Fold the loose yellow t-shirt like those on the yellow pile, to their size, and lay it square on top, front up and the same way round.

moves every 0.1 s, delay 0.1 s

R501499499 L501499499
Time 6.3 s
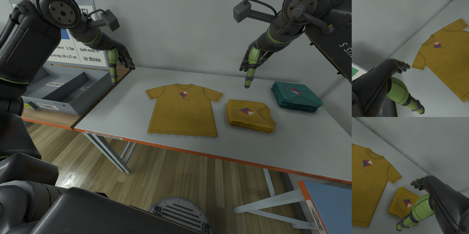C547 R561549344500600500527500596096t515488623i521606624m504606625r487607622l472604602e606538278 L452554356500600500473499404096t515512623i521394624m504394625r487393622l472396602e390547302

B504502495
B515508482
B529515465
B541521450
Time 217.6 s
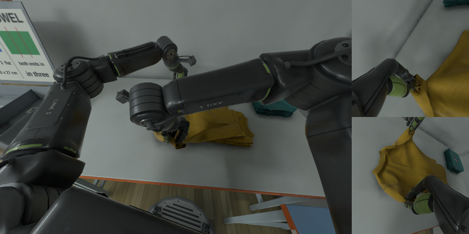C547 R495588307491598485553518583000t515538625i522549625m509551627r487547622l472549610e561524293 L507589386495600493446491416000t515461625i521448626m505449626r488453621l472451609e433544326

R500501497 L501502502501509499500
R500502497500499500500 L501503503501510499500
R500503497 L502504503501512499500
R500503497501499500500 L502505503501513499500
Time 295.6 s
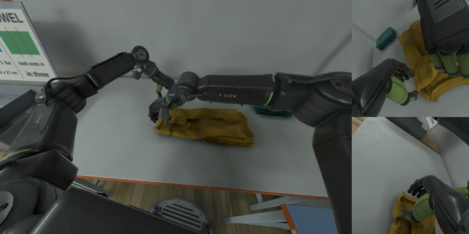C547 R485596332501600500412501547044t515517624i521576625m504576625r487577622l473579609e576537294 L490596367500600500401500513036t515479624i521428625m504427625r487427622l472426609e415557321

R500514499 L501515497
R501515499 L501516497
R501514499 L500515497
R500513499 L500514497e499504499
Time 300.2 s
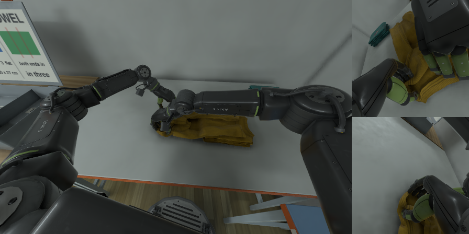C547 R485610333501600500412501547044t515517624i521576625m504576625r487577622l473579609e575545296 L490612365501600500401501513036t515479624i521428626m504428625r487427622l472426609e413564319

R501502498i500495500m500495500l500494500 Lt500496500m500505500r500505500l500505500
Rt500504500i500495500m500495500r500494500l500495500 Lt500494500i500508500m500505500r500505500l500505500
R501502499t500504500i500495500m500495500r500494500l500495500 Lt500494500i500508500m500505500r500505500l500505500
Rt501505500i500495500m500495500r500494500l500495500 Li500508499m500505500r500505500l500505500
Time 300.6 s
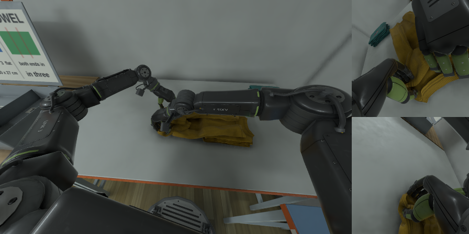C547 R485610333501600500412501547035t514520624i521570625m504570625r487570622l473572609e575545296 L490612365501600500401501513025t515474625i521435626m504433625r488433622l472431609e413564319

Ri500495500m500495500r500494500l500495500 Lt500495500i500509499m500505500r500505500l500505500
Rt501505500i500495500m500495500r500494500l500495500 Lt500494500i500508499m500505500r500505500l500505500
Rt500506500i500495500m500495500r500494500l500495500 Lm500504500r500505500l500505500
Ri500495500m500495500r500494500l500496500 Lt500494499i500507499m500504500r500505500l500505500
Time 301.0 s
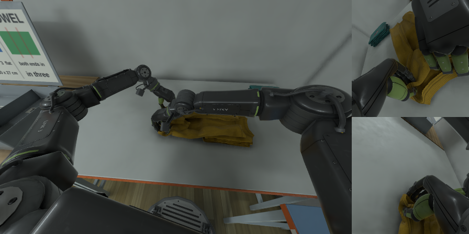C547 R485610333501600500412501547026t515523625i521564625m504564625r487562622l473566609e575545296 L490612365501600500401501513011t515468625i521444626m504440625r488440622l472438609e413564319

Rt500506500i500495500m500495500r500494500l500496500 Lt500494499i500506499m500504500r500505500l500505500
Rt501506500i500494500m500495500r500494500l500496500 Lt500494500i500506499m500504501r500505500l500505500
Rt501507500i500494500m500495500r500494499l500496500 Lt500495500i499506499m500504501r500505500l501505500
Rt501507500i500494500m500495500r500494499l500496500 Lt500494499m500505500r500505500l501505500
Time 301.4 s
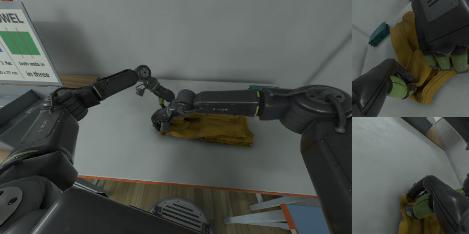C547 R485610333501600500412501547016t514528625i521558626m504558625r487555622l473561609e575545296 L490612365501600500401501513002t515464625i522448626m504444625r487446622l472444609e413564319

Rt501508500i500494500m500495500r501494500l500496500 Lt500491499m500506500r500505500l500505500
Rt501508499i500493499m500495500l500496500 Lt500495499i500502500m500506500r500505500l500504500
Rt501503499i500493498m500495500l500496500 Lm500504500
Rm500494499l500495500 Lt502482494i499509497m501504498
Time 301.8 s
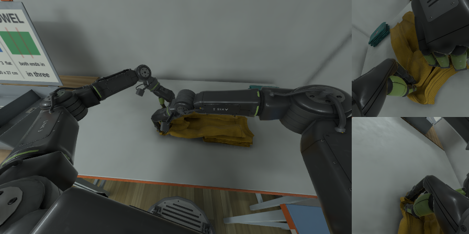C547 R485610333501600500412501547006t514532625i521552626m504553626r488549622l473556609e575545297 L490612365501600500401501513000t515464626i521450626m504449626r487451622l472450609e413564320

Rt501511497i500494498m500498498l500494500 Lt503469487i498516493m501507495
Rt503524493i499489496m500496497 Lt505461480i497521490m501509494
Rt504536485i498483492m501493495
Rt505537483i497481491m501491495
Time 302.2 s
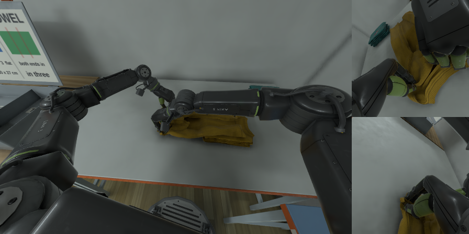C547 R485610333501600500412501547003t515533625i522550626m504551625r488548622l472550609e575545296 L490612365501600500401501513000t515462626i521449626m504450625r487453622l472451609e413564319

Rt505537482i497480490
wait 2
R501500499 L501499499
R502496498 L501496499
R502492498m500490495 L502492499
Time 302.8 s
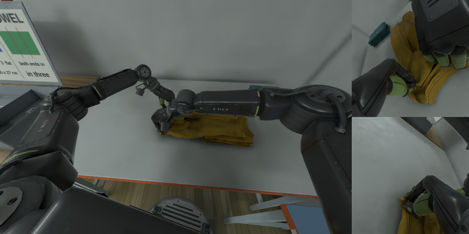C547 R485610332501600500412501547001t515535625i522551626m504551625r488548622l473549609e575545296 L490612365500600500401500513000t515461625i522449626m504450625r487453622l472451609e413564319

R503488498500501501500 L503487498
R503486498 L504484498
R503485498500501500500 L504484498
R503484498 L503484498
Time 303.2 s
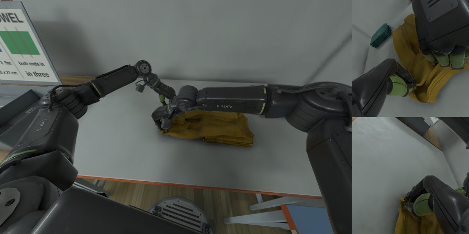C547 R486605332500600500412500548001t514535625i522550626m503551625r488548622l473549609e577543295 L491607365500600500401500513000t515460625i522449626m504450625r487453622l472451609e413562320

R503484498500501500500 L503484499
R503486498 L503485499
R503487498500501500500 L503487498
R503489498 L503489498
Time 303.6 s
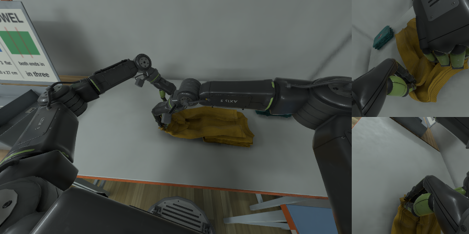C547 R487599332500600500413500549001t514535625i522550626m503551625r488548622l473549609e578539294 L492601365500600500401500513000t515460625i522449626m504450625r487453622l472451609e414560320

R502492499 L502491498
R501496499
L501498499
R500499499500501500500
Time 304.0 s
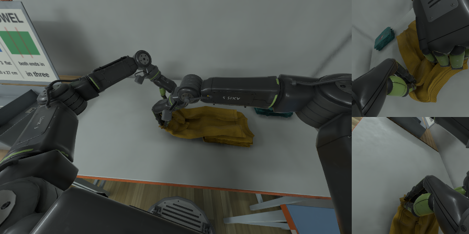C547 R487597331500600500413500549001t514535625i522550626m503551625r488548622l473549609e579538294 L493598365500600500401500513000t515460625i522449626m504450625r487453622l472451609e415558320

hold
hold
R503495498 L502495498
R505491498 L505490498
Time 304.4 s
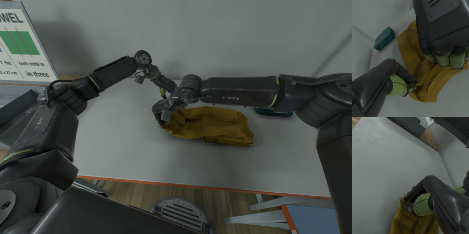C547 R487597331500600499413500550001t514535625i522550626m503551625r488548622l473549609e579537294 L493598365500600500401500513000t515460625i522449626m504450625r487453622l472451609e415559320

R508487497501501500500 L508486498e505490503
R510485497500502500500 L510483497e507490504
R512484497500502500500 L511482497e508493504
R513484496500502500500 L513482497e510492505
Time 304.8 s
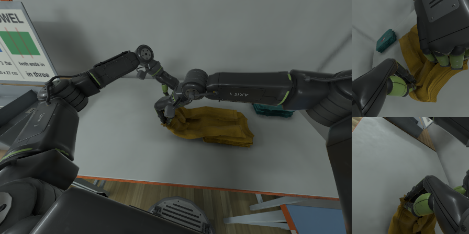C547 R491592331500600500414500552001t514535625i522550626m503551625r488548622l473549609e581535292 L496593364500600500401500513000t515460625i522449626m504450625r487453622l472451609e416555322

R514483496500502500500 L514482497
R515484496500503500500 L514483496
R516485496500503500500 L516485496
R517486496500503500500 L517485496
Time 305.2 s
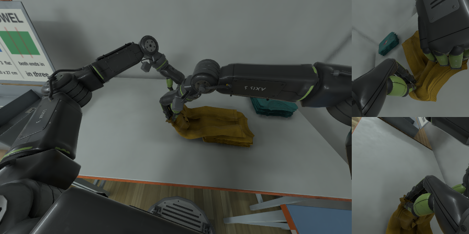C547 R497585329500600500416500555001t514535625i522550626m503551626r488548622l473549609e587531289 L502585363500600500401500513000t515460625i522449626m504450625r487453622l472451609e421552323

R518486496e513491490 L518486496
R519486496500502500500 L519486496
R519488495500503500500 L519487495500501499500
R520489495499504500500 L520489495
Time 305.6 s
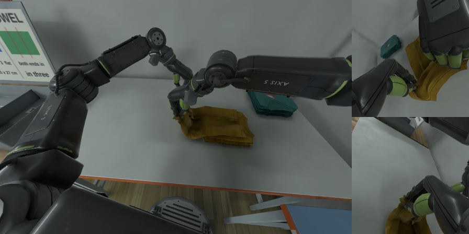C547 R504579328500600500418500558001t514535625i522550626m503551626r488548622l473549609e593527285 L510580362501600500401501513000t515460625i522449626m504450625r487453622l472451609e426549325

R520490496499503499500 L520491495500500499500
R520491496500503499500 L520492496
R520493495500504500500 L520492496
R521494495500504500500 L521493495500500499500
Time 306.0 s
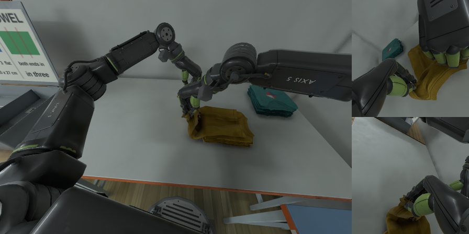C547 R513575327500600500422500562001t514535625i522550626m503551626r488548622l473549609e599526280 L518576361502600499401502514000t515460625i522449626m504450625r487453622l472451609e433547327

R522494495500504500500 L521494495500500498500e516495503
R522494495500504500500 L521495495e516495502
R521495495500505500500 L521495495500500498500e516496502
R521496495500505500500 L521496495
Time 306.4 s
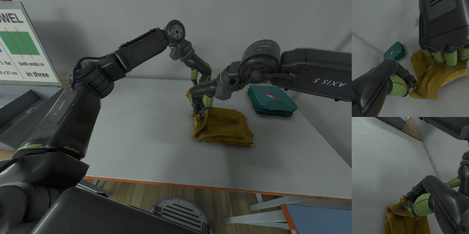C547 R522573325500600500426500567001t514535625i522550626m503551626r488548622l473549609e606526274 L527574359504600499401504514000t515460625i522449626m504450625r487453622l472451609e439545328

R521497496500504499500 L521497495500500498500
R521500495500504499500 L521499495
R521500495500505500500 L521500495500500499500
R522501495500505500500 L521501495
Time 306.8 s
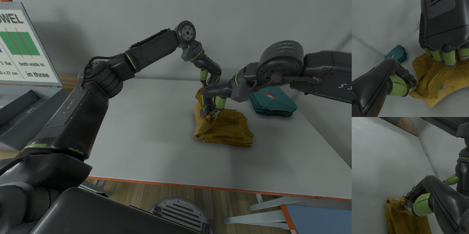C547 R532573323500600500430500572001t514535625i522550626m503551626r488548622l473549609e612527268 L537574357506600499401506514000t515460625i522449626m504450625r487453622l472451609e446545328

R522502496500505500500e512502484 L521503495500500498500
R521504496500505500500 L521504496
R520504496500505499500 L520504496
R520505496500505499500 L519504495500500498500
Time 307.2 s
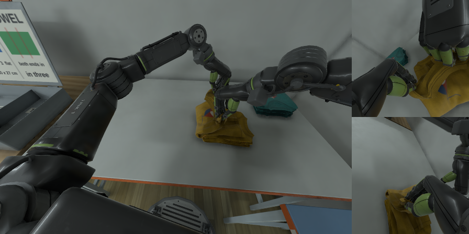C547 R541575322500600500436500577001t514535625i522550626m503552626r488548622l473549609e618528260 L546575355507600498401507514000t515460625i522449626m504450625r487453622l472451609e454546328

R519505496500505500500 L519505495
R518506496500505500500 L518506496500499498500
R518507496500505500500 L518508496e514502498
R517509496500504500500 L517509496501500498500e515502499
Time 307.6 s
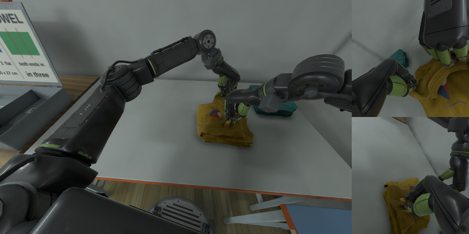C547 R550578320500600500442500582001t513535625i522550626m503552626r488548622l473549609e622531254 L555578354510600498401510513000t515460625i522449626m504450625r487453622l472451609e460548328

R516510497500504499500 L516509497
R514510497500504499500 L514510497500500498500
R511508498500503500500 L510509498
R508506498500502500500 L507506497
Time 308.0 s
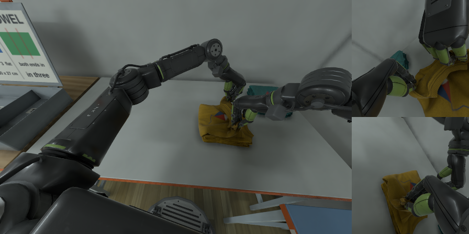C547 R557583319500600500447500585001t513535624i522550626m503552626r488548622l473549609e626534249 L562583353512599498402512514000t515460625i522449626m504450625r487453622l472451609e466550327

L503502498
hold
hold
hold
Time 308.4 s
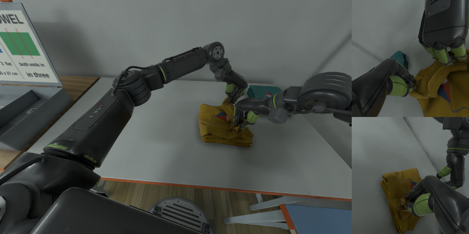C547 R558584319500600500448500585001t513535624i522550626m503552626r488548622l473549609e627536247 L564585352512599499402512513000t515460625i522449626m504450625r487453622l472451609e467551327

hold
L498499500
R498499500
hold
L498499499
hold
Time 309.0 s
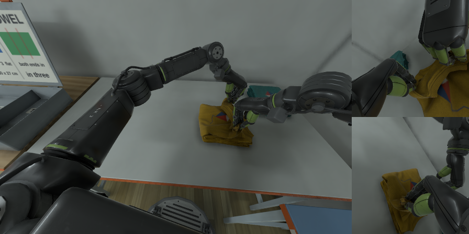C547 R558584319500600500448500585001t513535624i522550626m503552626r488548622l473549609e626536247 L563585353512599499402512513000t515460625i522449626m504450625r487453622l472451609e467551327

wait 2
R499500499 L498500499
R498502499 L497502500
R497504499 L497505500
R496506499 L496506500
